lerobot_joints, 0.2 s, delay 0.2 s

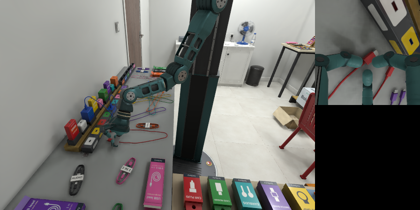R joints 43 22 63 22 -59 90, 448 -361 15, 0 -48 -88, -85 -46 25, 19, tips 0 -19 137, 15 9 137, -15 9 137. Torso joints 811. Base. Camera 958 8 580, -82 -23 -53, -28 96 1
{"j1.pos": 42.8, "j2.pos": 22.0, "j3.pos": 63.3, "j4.pos": 22.4, "j5.pos": -59.0, "j6.pos": 89.6, "grip.pos": 13, "thumb_x.pos": 0.0, "thumb_y.pos": -18.6, "thumb_z.pos": 136.7, "index_x.pos": 15.4, "index_y.pos": 8.9, "index_z.pos": 136.7, "middle_x.pos": -15.1, "middle_y.pos": 8.7, "middle_z.pos": 136.6, "t1.pos": 811.0, "forward.pos": 0.0, "left.pos": 0.0, "turn_left.pos": 0.0}

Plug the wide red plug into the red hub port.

{"j1.pos": 42.8, "j2.pos": 22.6, "j3.pos": 59.7, "j4.pos": 23.1, "j5.pos": -56.2, "j6.pos": 88.3, "grip.pos": 13, "thumb_x.pos": 0.0, "thumb_y.pos": -18.5, "thumb_z.pos": 136.8, "index_x.pos": 15.4, "index_y.pos": 9.5, "index_z.pos": 136.8, "middle_x.pos": -15.1, "middle_y.pos": 9.3, "middle_z.pos": 136.7, "t1.pos": 811.0, "forward.pos": 0.0, "left.pos": 0.0, "turn_left.pos": 0.0}
